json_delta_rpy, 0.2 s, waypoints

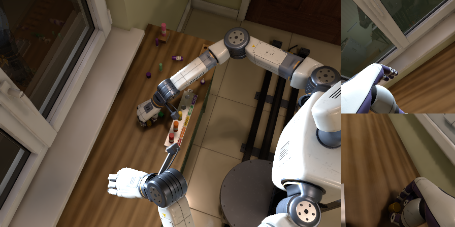R 647 -28 781, 0 0 -100, 71 71 0, 10, tips 15 28 124, 15 61 126, 6 44 74, -10 40 66, -21 39 59. L 539 307 1171, 0 0 -100, -100 0 0, 96, tips 15 12 123, 21 -106 124, 4 -106 125, -13 -107 122, -28 -104 102. Base. Camera 380 467 2144, 13 -38 -92, -94 -33 1

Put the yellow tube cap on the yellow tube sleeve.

{"right": {"position": {"x": -9.9, "y": -5.3, "z": 19.0}, "rotation": {"roll": 0.0, "pitch": 0.0, "yaw": -0.3}, "grip": 0.00, "thumb": {"thumb_x": 2.0, "thumb_y": 17.2, "thumb_z": -5.0}, "index": {"index_x": 3.1, "index_y": -15.6, "index_z": -6.0}, "middle": {"middle_x": 0.0, "middle_y": 0.0, "middle_z": -2.5}, "ring": {"ring_x": 0.0, "ring_y": 0.0, "ring_z": -2.5}, "little": {"little_x": 0.5, "little_y": 0.0, "little_z": -2.5}}, "left": {"position": {"x": 0.1, "y": -0.1, "z": -0.3}}, "base": {"forward": 0.0, "left": 0.1, "turn_left": 0.0}}
